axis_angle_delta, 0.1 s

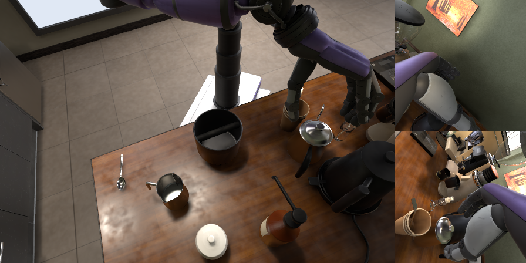R 585 468 194, 36 22 -91, -38 92 7, 113, tips 27 12 218, 37 151 219, 7 151 219, -22 152 213, -47 151 192. L 612 605 515, 92 -10 -37, -6 -99 14, 168, tips 26 19 216, 37 -182 218, 7 -183 219, -22 -184 213, -49 -181 180. Camera 1045 343 721, -45 -28 -85, -41 91 -8

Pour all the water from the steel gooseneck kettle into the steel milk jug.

right position: -0.9 -1.5 3.8; rotation: -0.64 0.75 -0.20 0.3; thumb: 0.0 -0.1 0.0; index: 0.0 0.0 0.0; middle: 0.0 0.0 0.0; ring: 0.0 0.0 0.0; little: -0.1 0.6 -0.2
left position: 0.0 0.0 0.1; rotation: 0.15 -0.75 0.64 0.1; thumb: 0.0 0.0 0.0; little: 0.0 0.0 0.0
